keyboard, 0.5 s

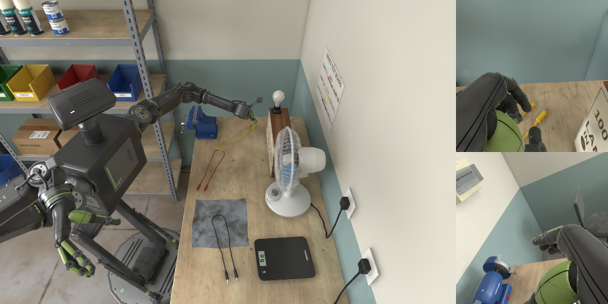R -290 602 314, 87 45 -19, -19 -5 -98, 96, tips 15 -12 123, 21 106 124, 4 106 125, -13 107 122, -28 104 102. L 128 1006 1257, 49 86 15, 28 1 -96, 11, tips 18 -28 107, 17 -66 107, 6 -43 74, -10 -40 66, -21 -39 60. Base. Camera 1977, -1 71 71, 100 2 0

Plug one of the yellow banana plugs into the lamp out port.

R> d1 L> d6 f55 w27 k1 q12 j2
